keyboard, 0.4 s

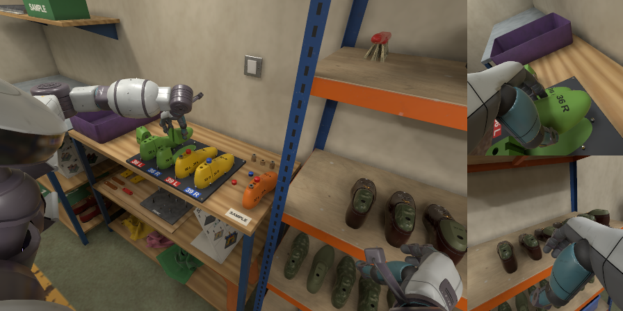R 325 431 274, 2 72 70, 97 -19 17, 80, tips 21 8 153, 30 108 155, 6 108 154. L -238 546 966, 12 98 18, 83 0 -56, 63, tips 21 -17 154, 29 -101 155, 5 -99 155. Base. Camera 1514, 2 57 82, 100 -4 0

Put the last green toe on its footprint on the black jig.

L> d10 f30 s17 x15
